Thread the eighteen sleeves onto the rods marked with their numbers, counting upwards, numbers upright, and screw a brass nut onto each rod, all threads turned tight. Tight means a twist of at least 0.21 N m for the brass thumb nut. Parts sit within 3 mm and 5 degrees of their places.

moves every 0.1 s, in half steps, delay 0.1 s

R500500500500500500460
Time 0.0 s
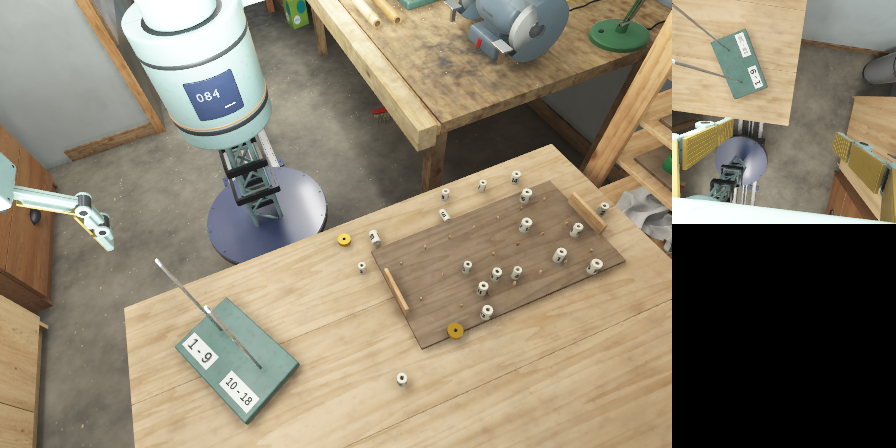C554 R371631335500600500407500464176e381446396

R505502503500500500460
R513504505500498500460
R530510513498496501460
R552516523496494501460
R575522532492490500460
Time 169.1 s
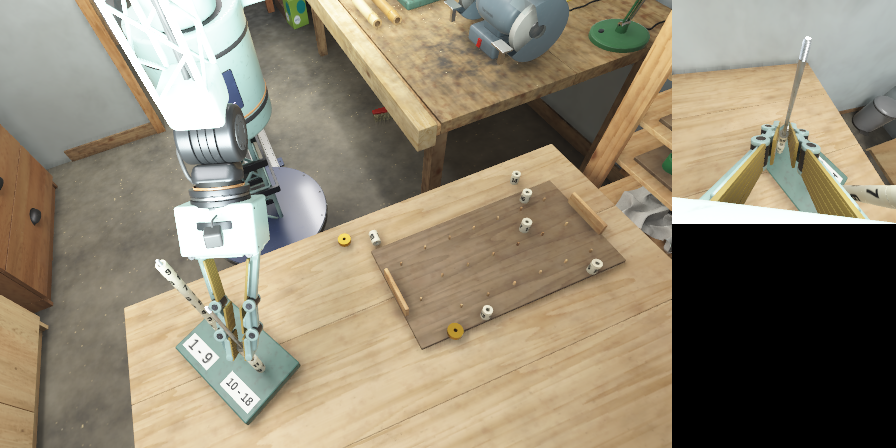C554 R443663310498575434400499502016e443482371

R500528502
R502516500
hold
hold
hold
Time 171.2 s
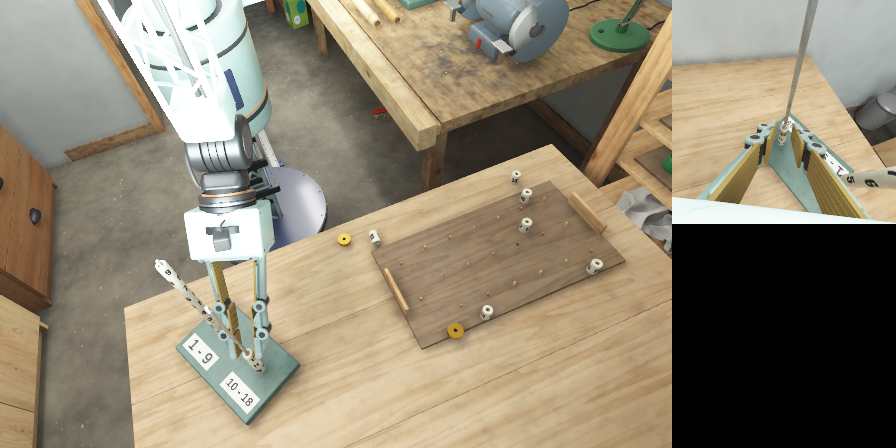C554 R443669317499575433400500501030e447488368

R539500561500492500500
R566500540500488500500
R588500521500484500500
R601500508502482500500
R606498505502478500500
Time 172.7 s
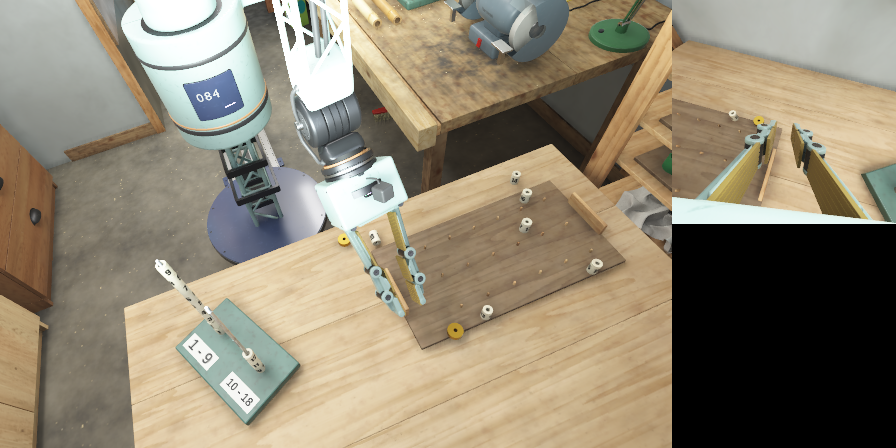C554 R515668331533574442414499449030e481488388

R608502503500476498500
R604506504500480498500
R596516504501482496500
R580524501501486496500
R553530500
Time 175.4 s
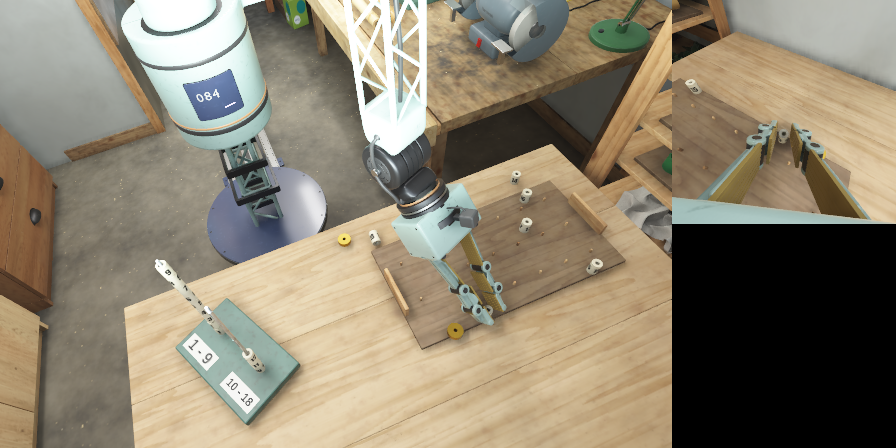C554 R551688333546574451427500431018e498509388

hold
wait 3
R500492500
R500478500
R498452500
R492430498500502500500
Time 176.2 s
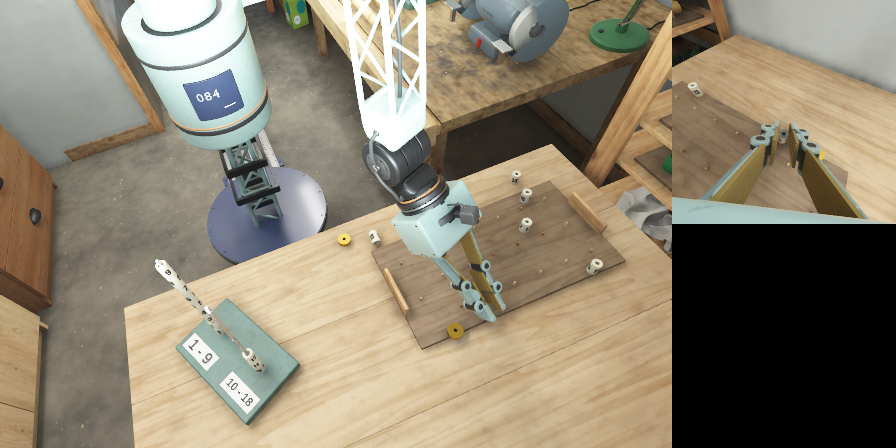C554 R551684332546574451427500431017e498507389

R474414496502506500500
R453412491501510502500
R431422486501514502500
R418432483500518500500
R410440481500520500500
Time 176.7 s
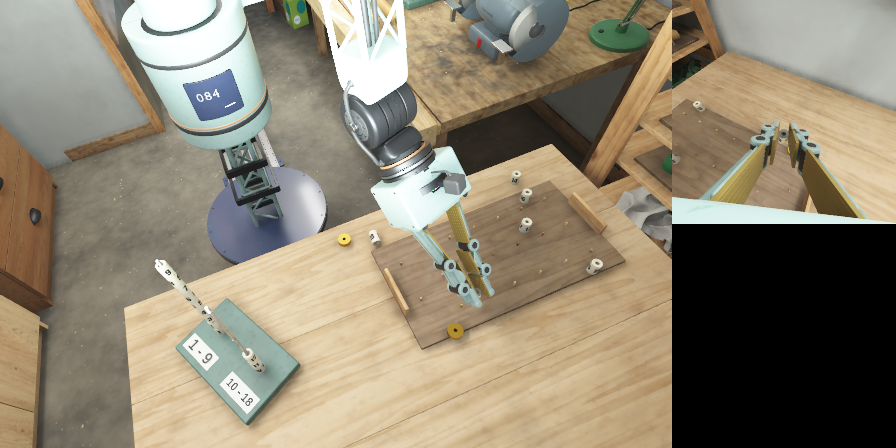C554 R537661330541574447421501439017e485483395

R406442480500522502500
R406442480499522504500
R406442480499524504500
R406442480500526502500
R406442480500528502500
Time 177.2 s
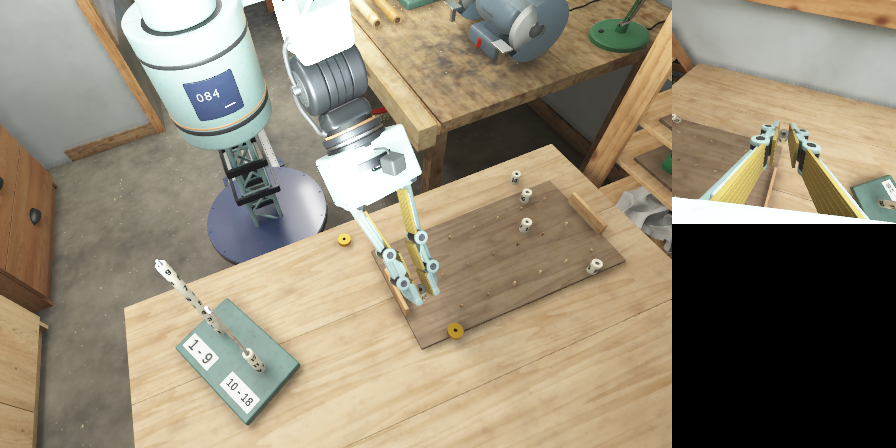C554 R512645325531574440410501455017e469467398

R406440480499528504500
R408440480499526504500
R408442480499526504500
R406442482499526504500
R406442482500526502500
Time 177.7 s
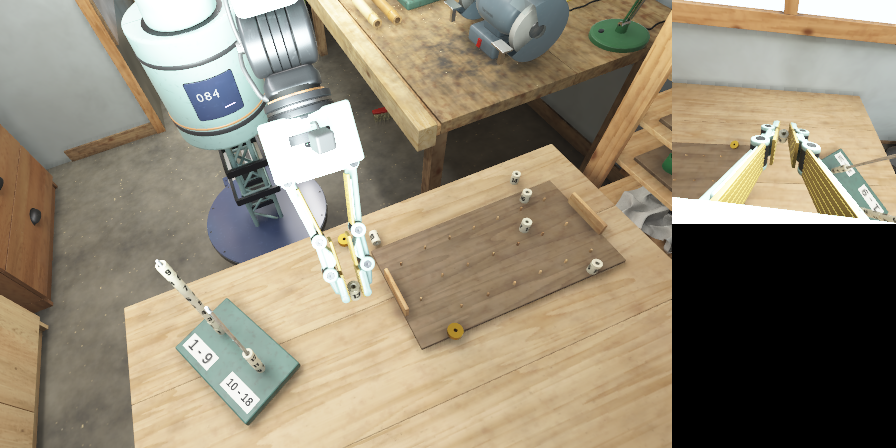C554 R487628320517574435403501476017e454453404

R404442481500526502500
R404444479501524504500
R404446479501522504500
R402450479500520502500
R404454479500516502500
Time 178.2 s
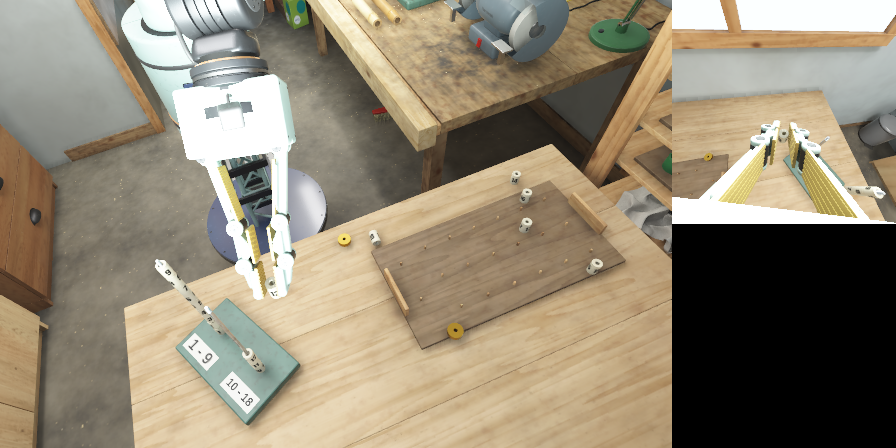C554 R461613314504575434400501495017e438441411

R410466481500512502500
R422480483499510504500
R446500487
R469514493
R486516497
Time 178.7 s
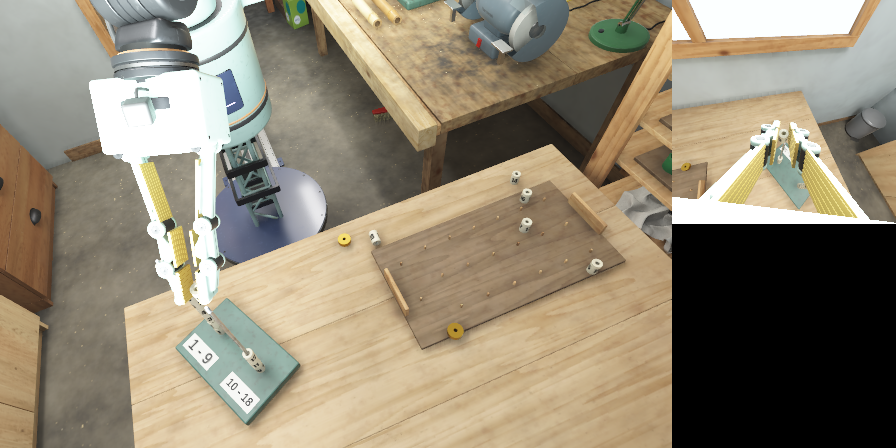C554 R444609311499575433400500501017e428438412

R496510499
hold
R500502500
hold
hold
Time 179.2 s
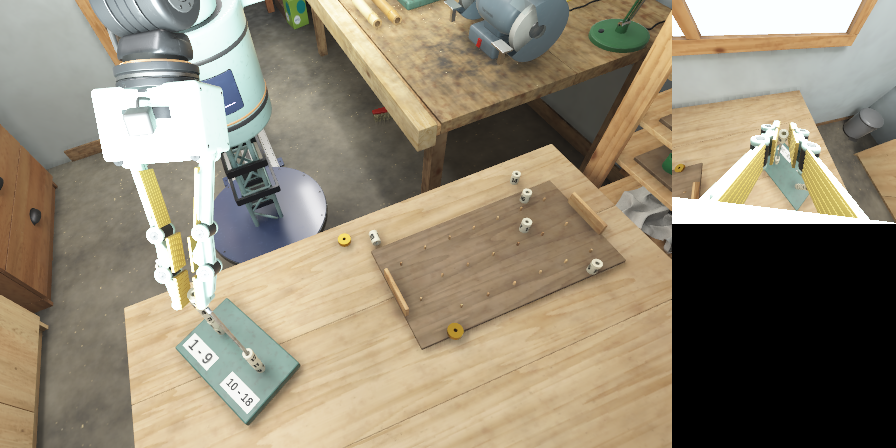C554 R443611311499574433400500502017e428439410

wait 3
R500502500
R500506500
R500510498
R500512498
R500512500
R500512500
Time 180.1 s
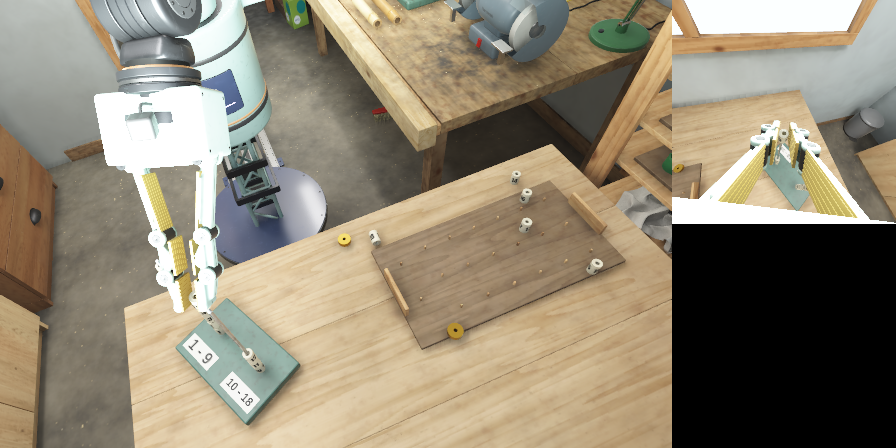C554 R443613310498574433400500502017e429440409

R500512500
R500512500
R500508500
hold
hold
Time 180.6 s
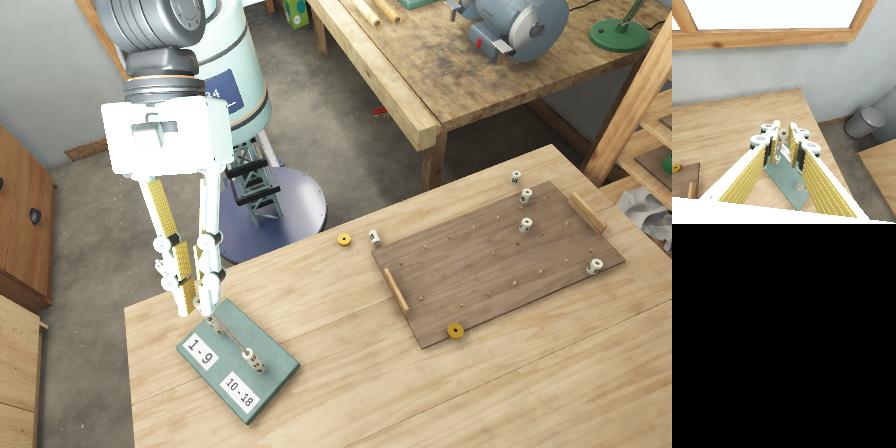C554 R443616310498574433400500502017e430442406

hold
R500506500
R500514500
R500530500
R500546500
R500560500
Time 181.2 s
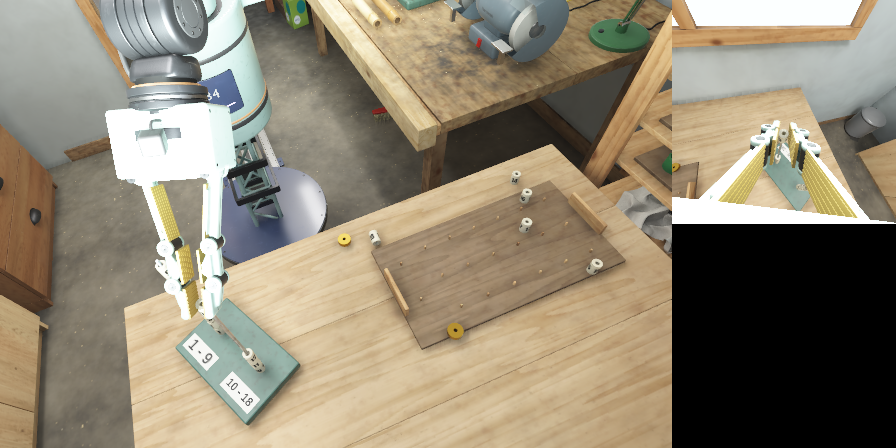C554 R443619310498575433400500502017e431445403

R500568500
R500570500
R500576500
R500574500
R500572500
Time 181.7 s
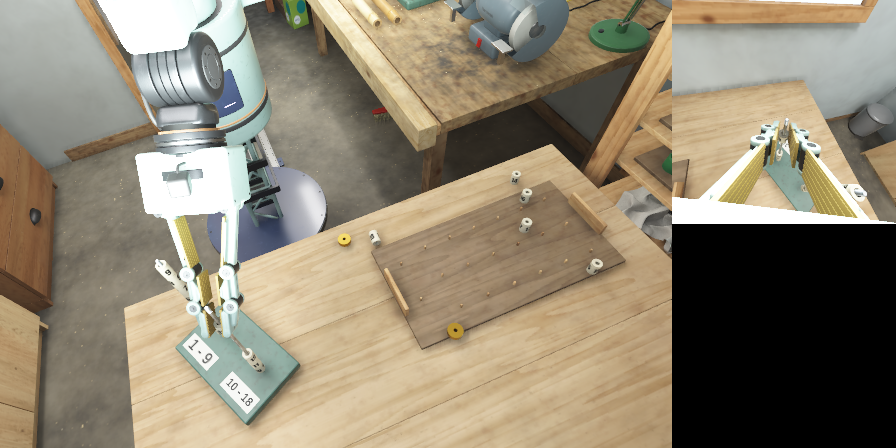C554 R443639310499574433400500501017e437462386

R500572500
R500570500
R500562502
R500552502
R500536500
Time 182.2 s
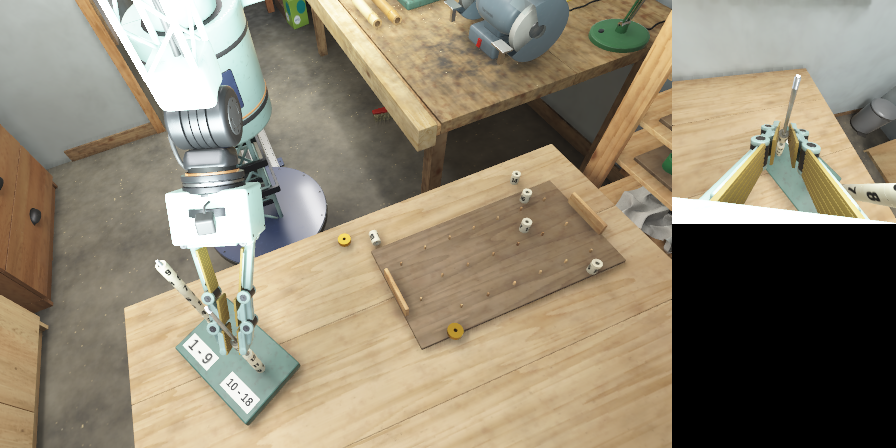C554 R443657310498574433400499502017e442478374

R500524500
R500514502
R500508502
hold
hold
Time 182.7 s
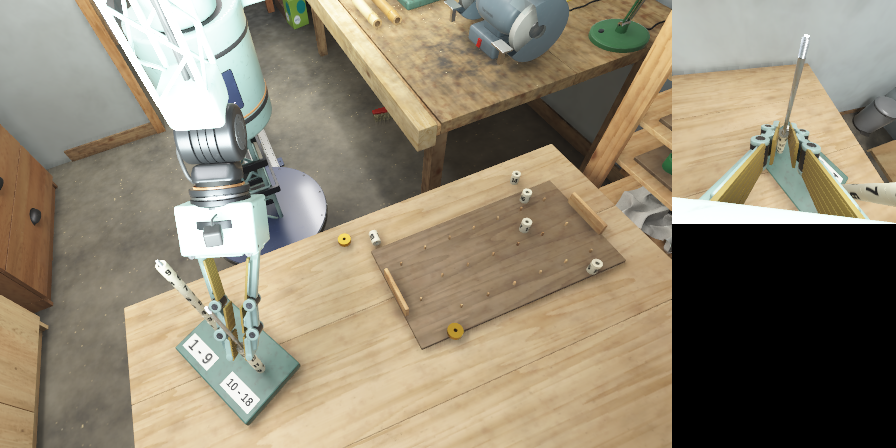C554 R443662310499574433400500501017e443481371

hold
hold
hold
hold
R500500500500498498514
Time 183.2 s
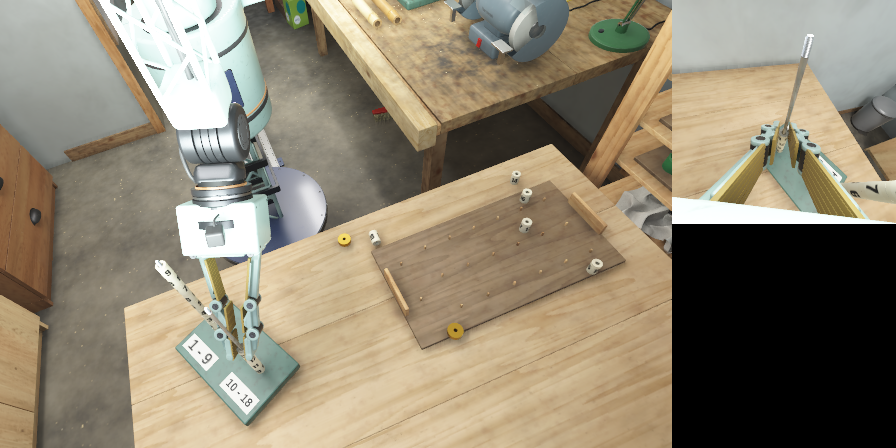C554 R443662310498574433400499502017e443481371

hold
hold
hold
hold
hold
hold
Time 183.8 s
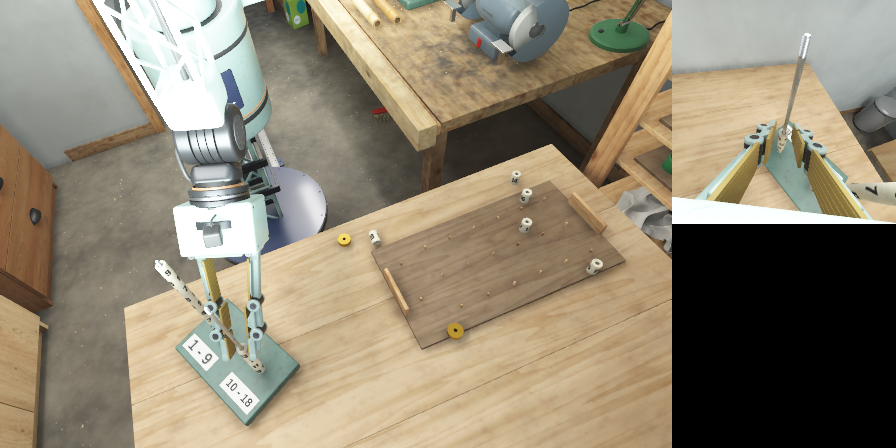C554 R443662311499574433400500501031e442481371

R500500508
R501500521
R502500544
R505500565
R522500581498496500500
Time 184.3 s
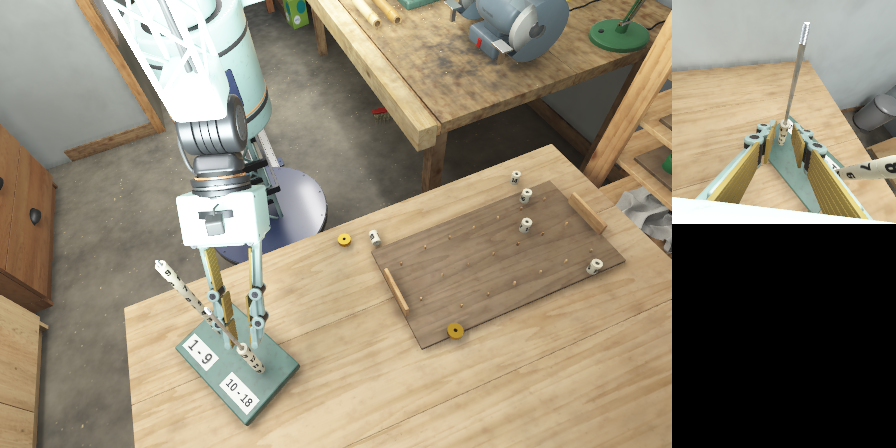C554 R443662317499575433400500501031e444481372

R542504584498490500500
R564506575500486502500
R581506565501484502500
R590506561502482500500
R591506557500482498500
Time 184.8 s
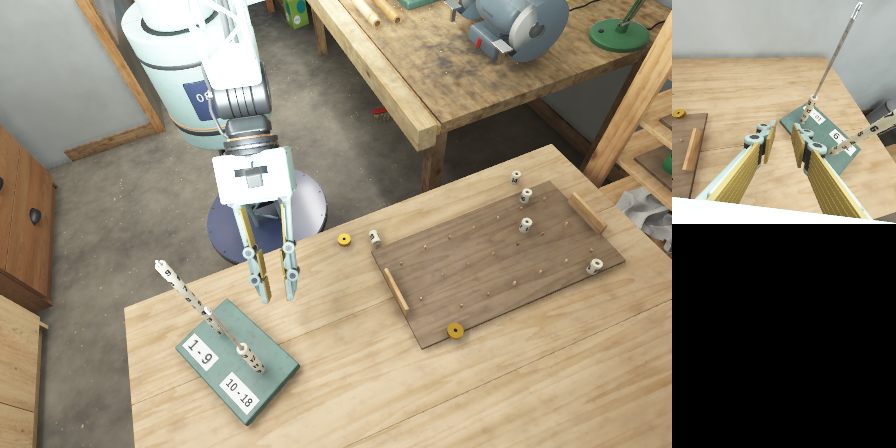C554 R459663338506574433400499490031e460483378

R592506555500480498500
R591508557502476500500
R591506557502474500500
R591506557500474498500
R591506557500474498500
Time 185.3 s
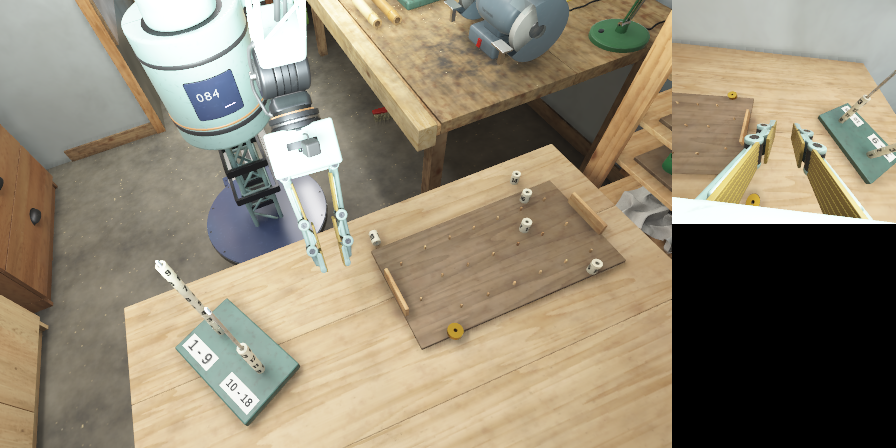C554 R483664353519574435404499471031e480485389

R592506555502474499500
R592504555503472497500
R591504557503470497500
R591506557502470499500
R591506557502472499500
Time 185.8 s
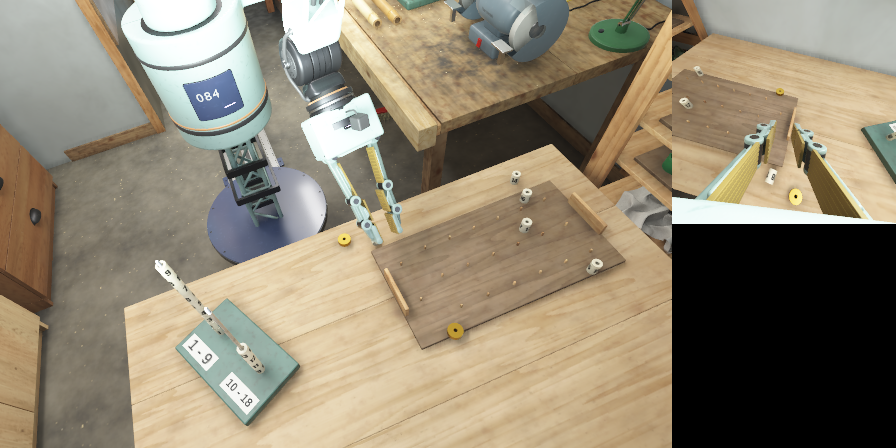C554 R511666370534574443415499447031e497487404

R592504555500472498500
R592504555501470496500
R591506557503470497500
R591504557502472499500
R591504557502474499500
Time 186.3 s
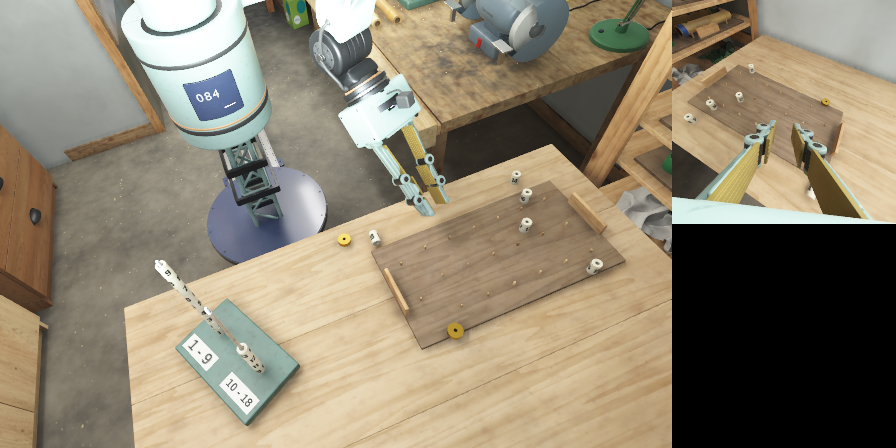C554 R532667384546574451429499430031e506488413

R591504557502474499500
R590504554502474499500
R592504555502474499500
R592504555503476497500
R591506557503478497500
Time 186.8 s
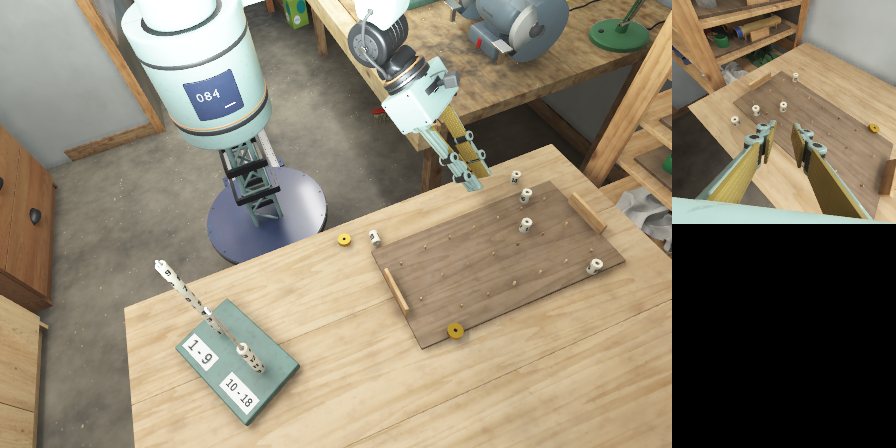C554 R557668399555574463446498416031e515487427

R589510556502480499500
R588514554502482499500
R581522548502486499500
R568530541502488499500
R545534527
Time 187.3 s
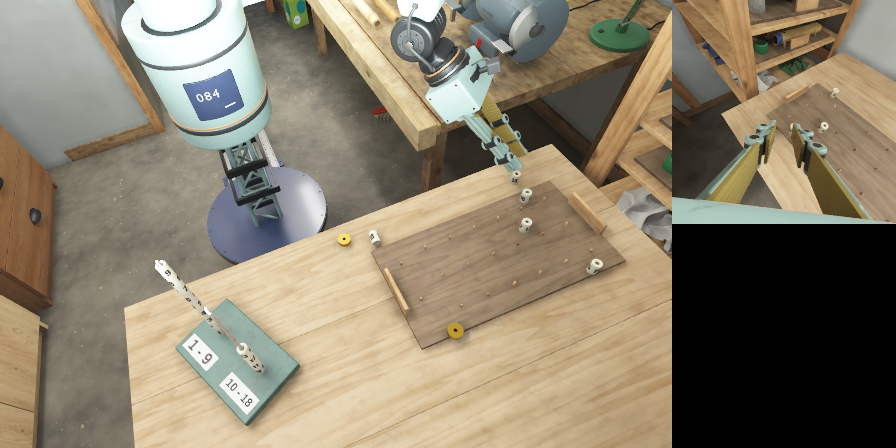C554 R582674415560575472459499409031e525493440

R523532514500496498500
R509522504
R502510500
hold
hold
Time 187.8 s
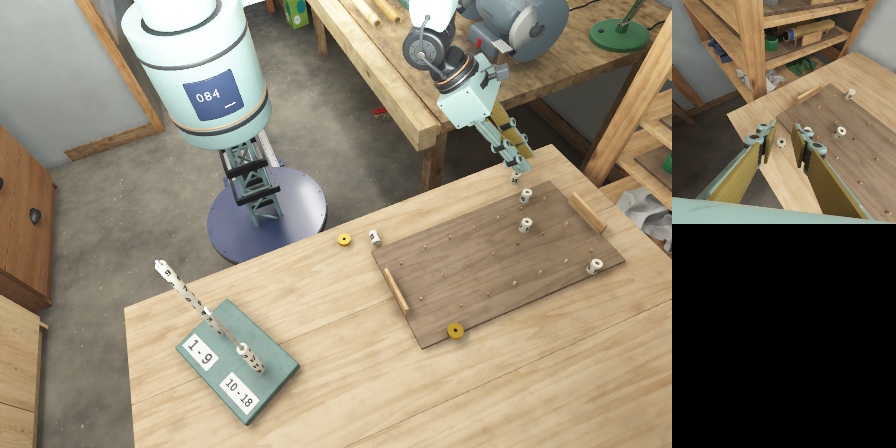C554 R585679416561574473461499408031e529498441

hold
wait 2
R500508500
R500516500
R500532500
R500544500
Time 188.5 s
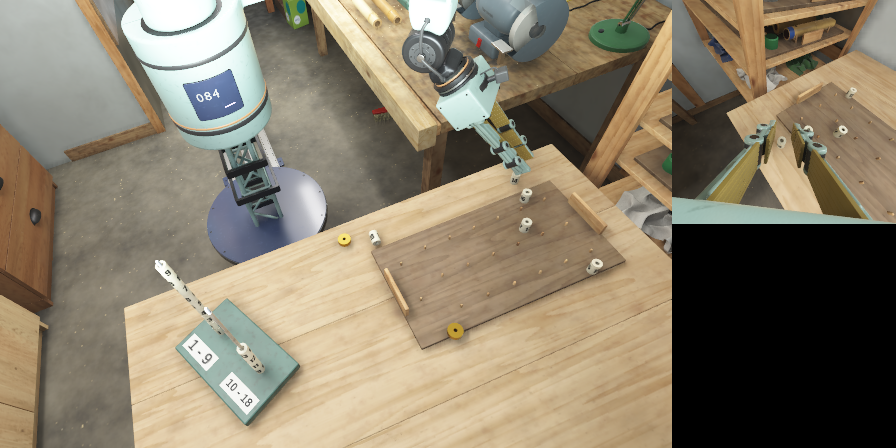C554 R585681417561574474461500408031e530500440

R500544500
R500532500
R500518500
hold
R500502500
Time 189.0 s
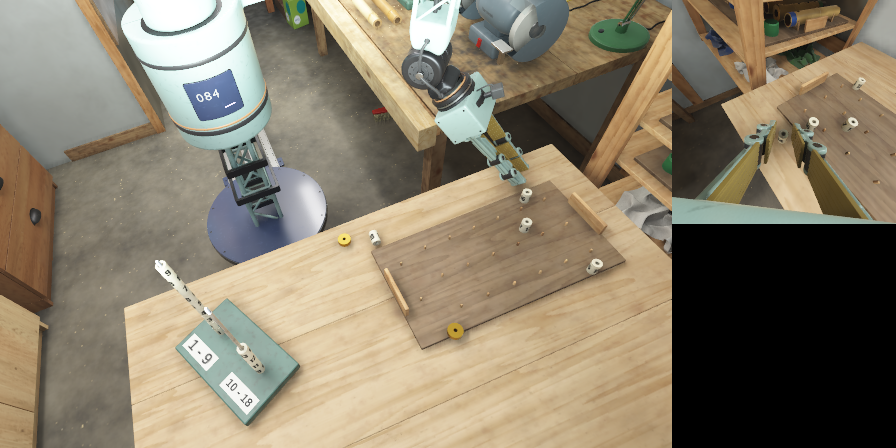C554 R585690416562574474461500408031e534509439

hold
hold
hold
R500500500500500500469
R500500500
hold
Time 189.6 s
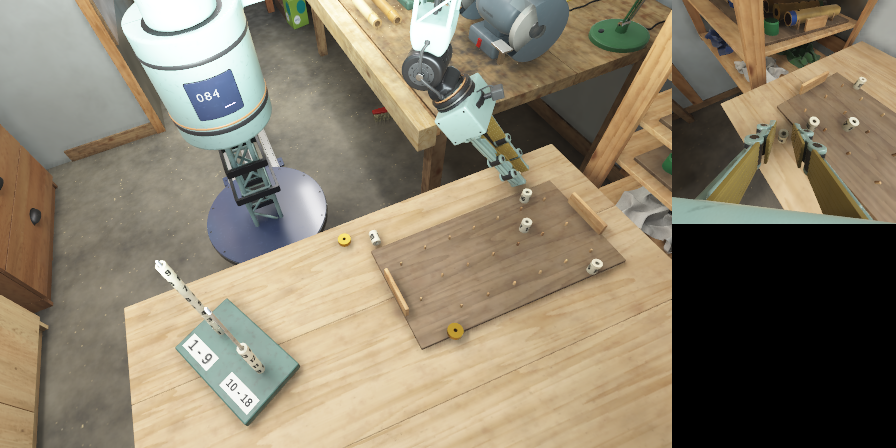C554 R585690416561574474461500408021e534509439

hold
hold
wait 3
R500490500
R500478500
R498454500
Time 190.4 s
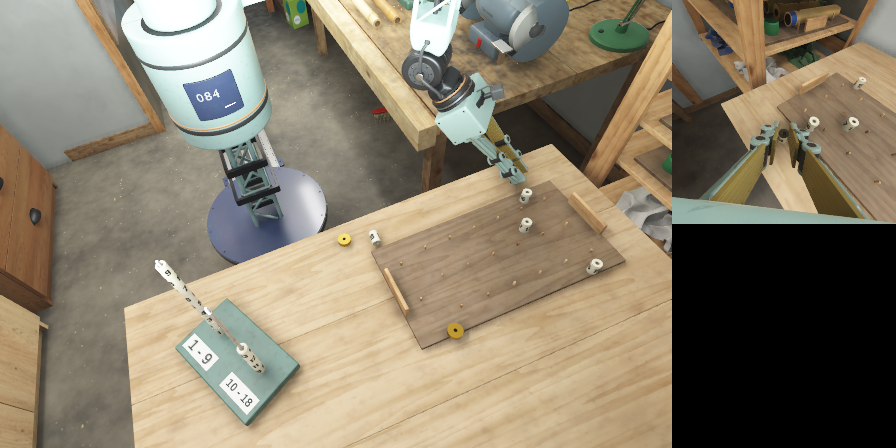C554 R585689416562574473461500408017e533509439

R493432496
R477420482502506500500
R460420468502510500500
R441434453500512500500
R425448445500514502500
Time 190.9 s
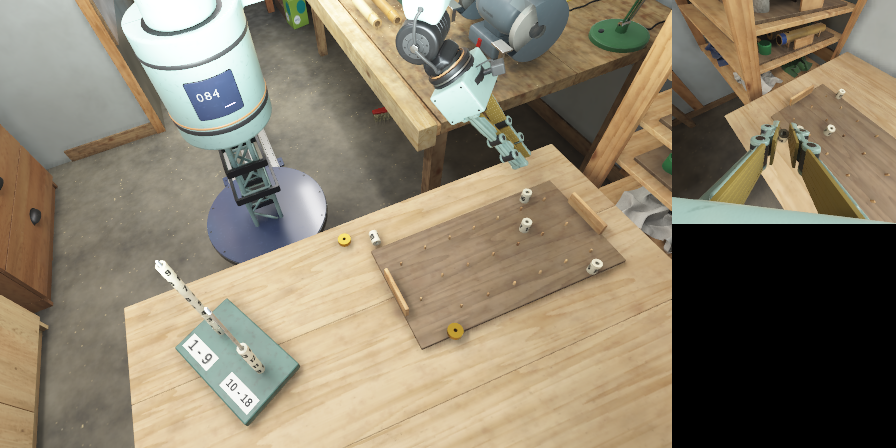C554 R579670412560574471456500410017e521488438

R420458438500518500500
R418460437500520500500
R418458437498520501500
R417458435498522501500
R417458435498524501500
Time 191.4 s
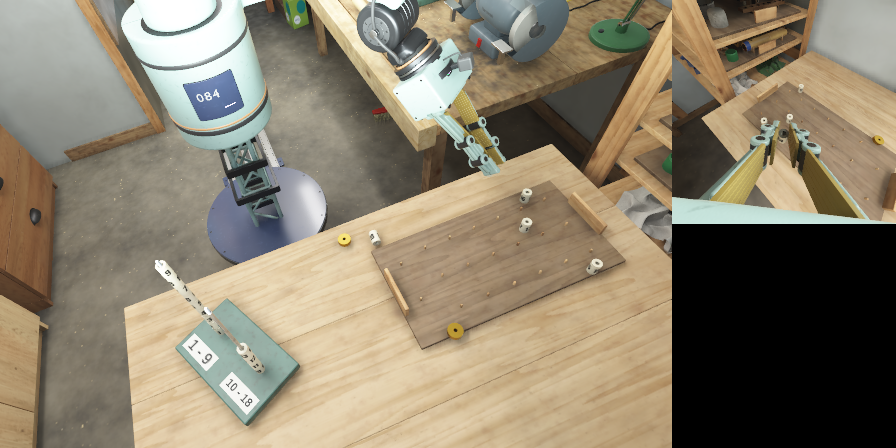C554 R559659397556574464445501417017e509478430

R418460437500526502500
R418458437500526502500
R416458437497526503500
R417458435497526503500
R416460437497528503500
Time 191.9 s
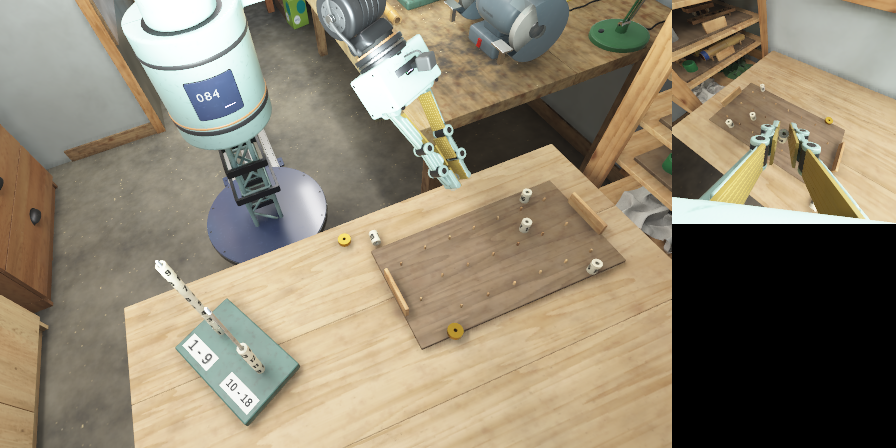C554 R537647381548574453428501430017e494466423

R416460437498528501500
R416456437498528501500
R417458435499528504500
R416458437499528504500
R416458437498528501500
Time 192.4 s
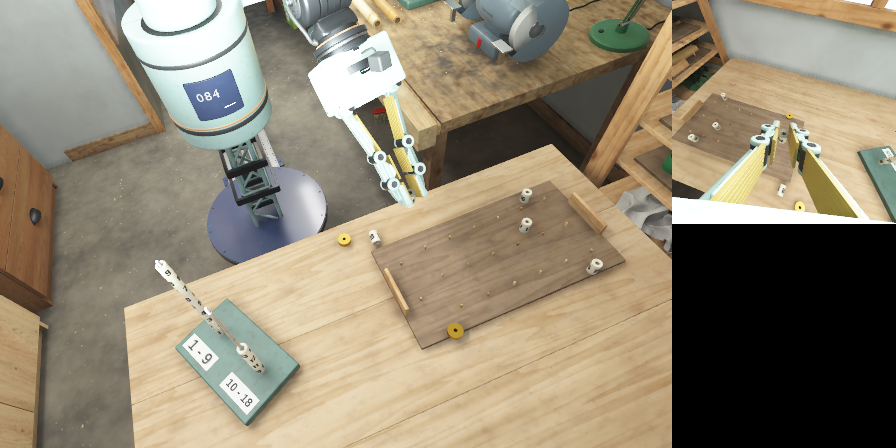C554 R512634362534575443413501450017e473453419

R416458437498528501500
R416458437497528503500
R418458437499528504500
R418458437499526504500
R417458435498524501500
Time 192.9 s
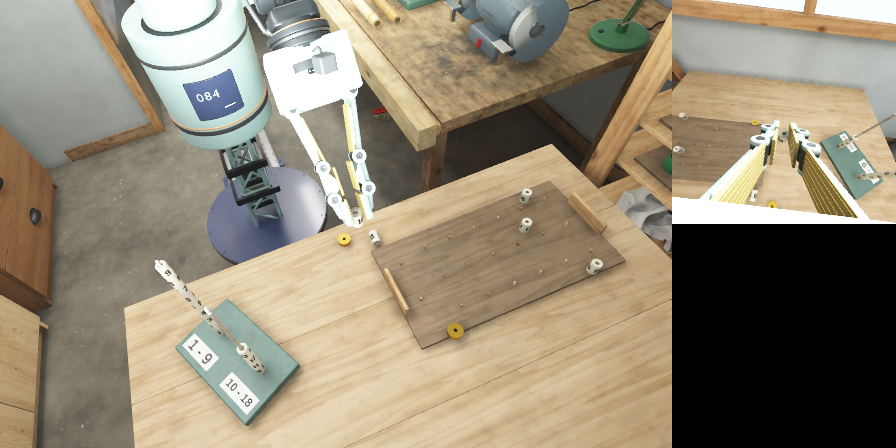C554 R492624347521575437405501470017e459445419

R414460436498524501500
R414462436497524503500
R415464435497522503500
R415468435498520501500
R413472434498518501500
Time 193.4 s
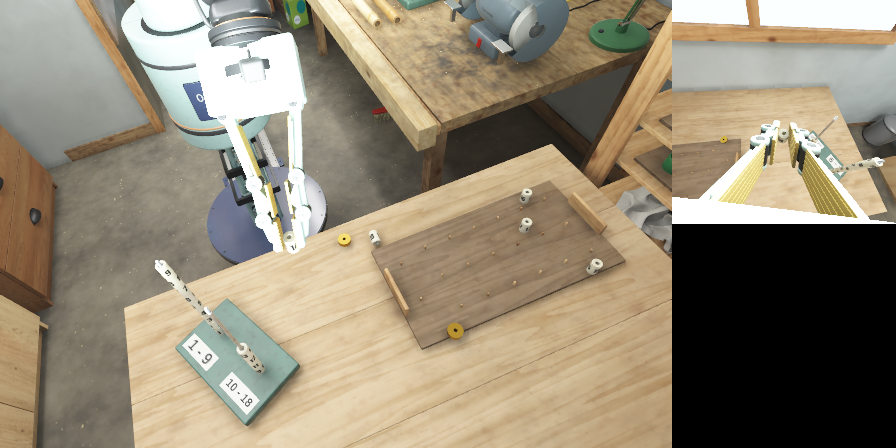C554 R469613330508575434401501489017e443438419

R413478434500516502500
R418486437498512501500
R429496446498510501500
R450508461
R469516474
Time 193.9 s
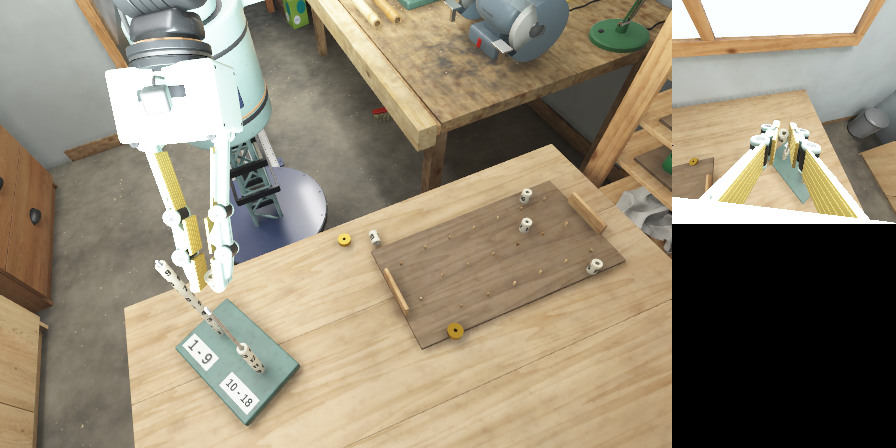C554 R446608313500575434400501501017e428437413

R486516489
R497508497
hold
hold
hold
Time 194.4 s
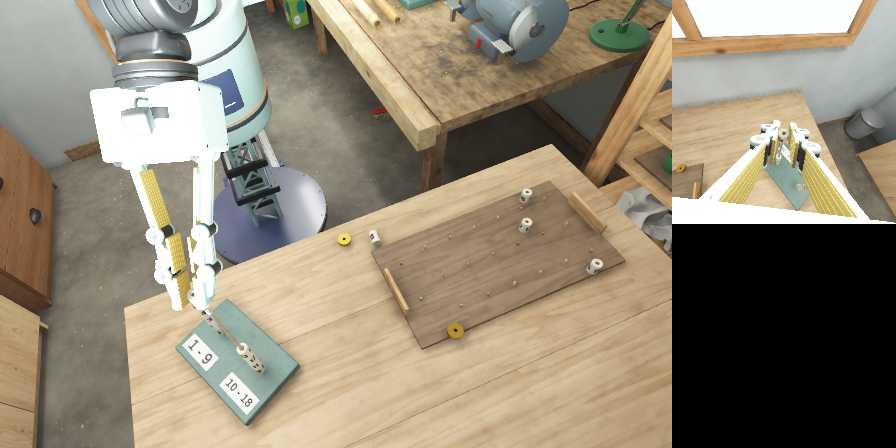C554 R443611311499574433400500502017e428439410

hold
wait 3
R500504500
R498508500
R499510498
R499512498
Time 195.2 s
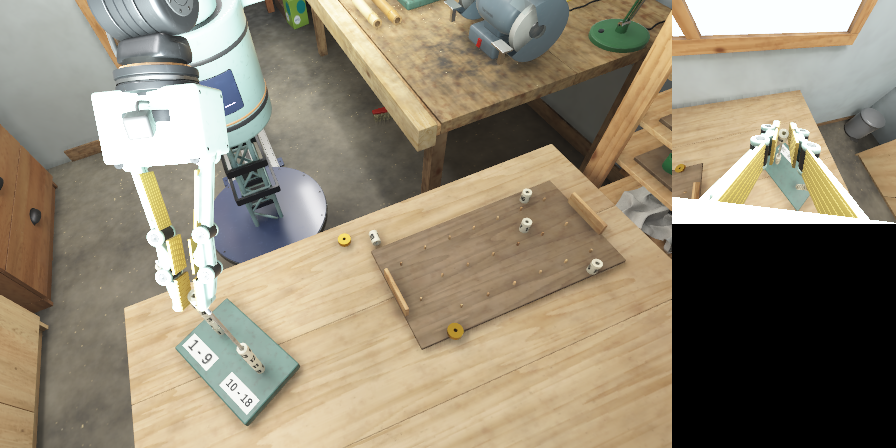C554 R443612310499574433400500502017e428440409

R500512500
R500512500
R500512500
R500512500
R500508500
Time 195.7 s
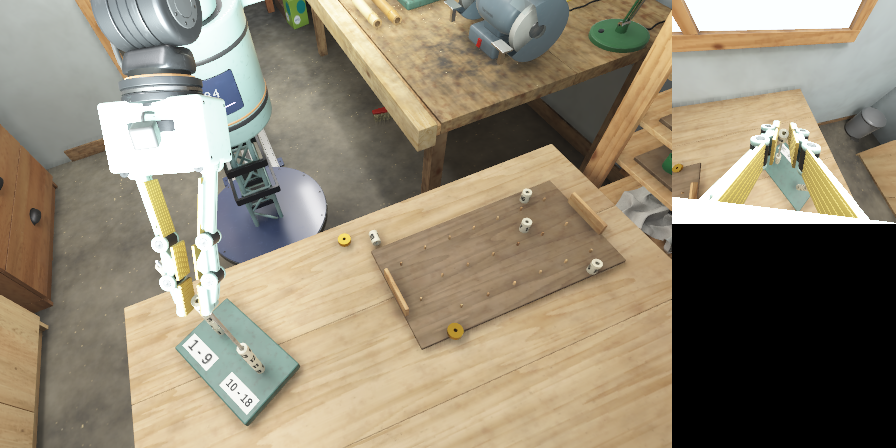C554 R443615310499574433400500502017e429442407

hold
hold
R500506500
R500516500
R500532500
R500546500
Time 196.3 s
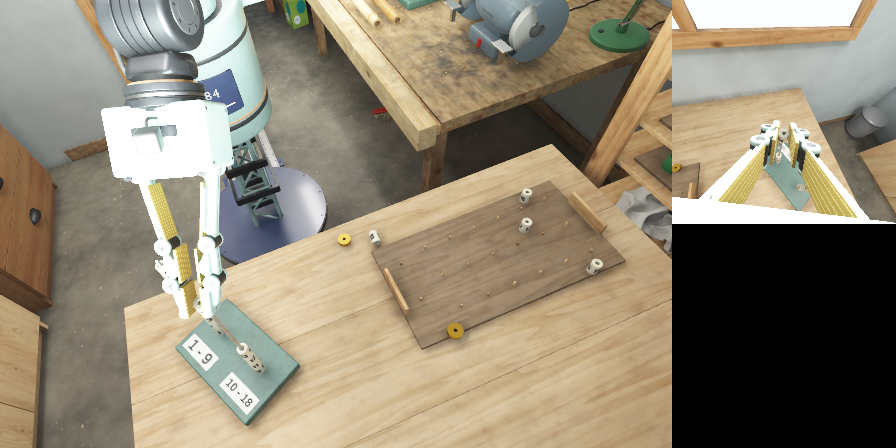C554 R443618310499574433400500502017e430445403

R500560500
R500568500
R500574500
R502576500
R500576502
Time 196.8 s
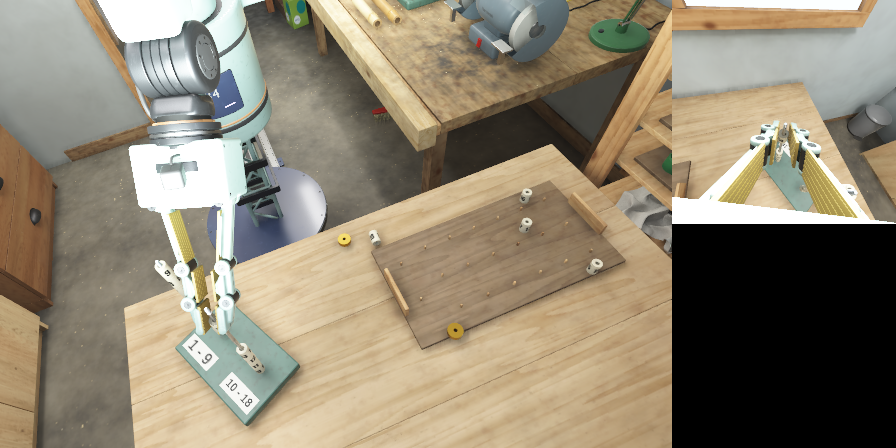C554 R443633310499574432400500502018e435455392

R500572502504500501500
R500566500
R500554500
R499538498
R500524498
